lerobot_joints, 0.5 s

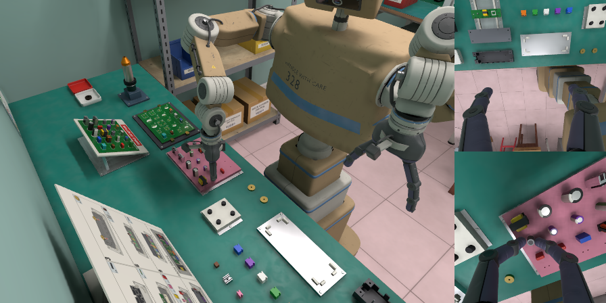R joints 104 -2 -114 81 -68 15 -67, 406 -70 32, 0 0 -100, -49 -87 0, 14, tips 0 -15 145, 0 15 146. L joints 170 46 -133 123 -84 50 -120, 274 352 291, 0 0 -100, 0 -100 0, 126, tips 0 75 146, 0 -74 147. Torso joints 425. Base. Camera 785 528 787, -43 -59 -68, -81 59 0
{"right_j1.pos": 103.6, "right_j2.pos": -1.7, "right_j3.pos": -113.8, "right_j4.pos": 80.7, "right_j5.pos": -67.8, "right_j6.pos": 14.6, "right_j7.pos": -67.5, "right_grip.pos": 11, "right_thumb_x.pos": 0.0, "right_thumb_y.pos": -15.3, "right_thumb_z.pos": 145.5, "right_index_x.pos": 0.0, "right_index_y.pos": 15.1, "right_index_z.pos": 146.4, "left_j1.pos": 170.0, "left_j2.pos": 46.1, "left_j3.pos": -133.4, "left_j4.pos": 123.4, "left_j5.pos": -83.8, "left_j6.pos": 49.9, "left_j7.pos": -120.1, "left_grip.pos": 100, "left_thumb_x.pos": 0.0, "left_thumb_y.pos": 74.6, "left_thumb_z.pos": 146.0, "left_index_x.pos": 0.0, "left_index_y.pos": -74.1, "left_index_z.pos": 146.5, "t1.pos": 425.0, "forward.pos": 0.0, "left.pos": 0.0, "turn_left.pos": 0.0}

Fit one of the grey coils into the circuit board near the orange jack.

{"right_j1.pos": 103.6, "right_j2.pos": -1.7, "right_j3.pos": -113.8, "right_j4.pos": 80.7, "right_j5.pos": -67.8, "right_j6.pos": 14.6, "right_j7.pos": -67.5, "right_grip.pos": 0, "right_thumb_x.pos": 0.0, "right_thumb_y.pos": -7.7, "right_thumb_z.pos": 143.0, "right_index_x.pos": 0.0, "right_index_y.pos": 3.3, "right_index_z.pos": 142.0, "left_j1.pos": 170.1, "left_j2.pos": 46.1, "left_j3.pos": -133.4, "left_j4.pos": 123.4, "left_j5.pos": -83.8, "left_j6.pos": 49.9, "left_j7.pos": -120.1, "left_grip.pos": 100, "left_thumb_x.pos": 0.0, "left_thumb_y.pos": 74.6, "left_thumb_z.pos": 146.0, "left_index_x.pos": 0.0, "left_index_y.pos": -74.1, "left_index_z.pos": 146.5, "t1.pos": 425.0, "forward.pos": 0.1, "left.pos": 0.2, "turn_left.pos": 0.0}
